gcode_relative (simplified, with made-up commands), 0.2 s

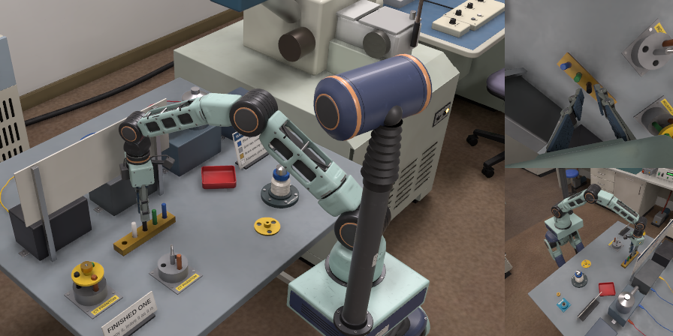R 604 237 95, 0 0 -100, -92 39 0, 27. Base. Camera -646 999 1317, 58 -55 -59, -67 -74 3

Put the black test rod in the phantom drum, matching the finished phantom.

G91 G1 X0.1 Y-0.1 Z-15.9
